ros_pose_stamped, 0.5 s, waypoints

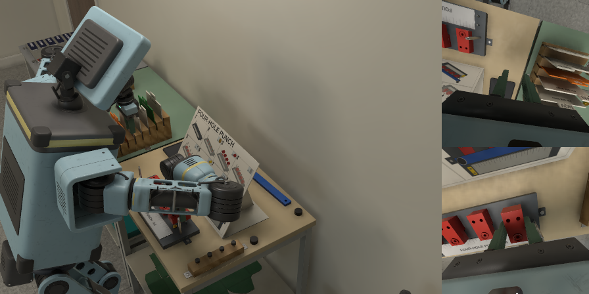R 322 -123 67, -1 0 -100, 0 -100 0, 36. L 341 295 183, 1 -1 -100, 1 100 -1, 30. Base. Camera -168 -1279 1280, 40 69 -60, 85 -53 -4
right_pose: {position: {x: 0.3220, y: -0.1231, z: 0.0674}, orientation: {x: 1.000, y: -0.002, z: -0.003, w: 0.001}}
right_gripper: {position: 0.0357}
left_pose: {position: {x: 0.3405, y: 0.2950, z: 0.1828}, orientation: {x: 0.004, y: 1.000, z: -0.004, w: 0.004}}
left_gripper: {position: 0.0297}
base: {forward: 0.0000, left: 0.0000, turn_left: 0.000}

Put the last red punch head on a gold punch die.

right_pose: {position: {x: 0.3225, y: -0.1236, z: 0.0647}, orientation: {x: 1.000, y: -0.001, z: -0.003, w: 0.001}}
right_gripper: {position: 0.0007}
left_pose: {position: {x: 0.3404, y: 0.2954, z: 0.1822}, orientation: {x: 0.004, y: 1.000, z: -0.004, w: 0.004}}
base: {forward: -0.0001, left: 0.0000, turn_left: 0.000}
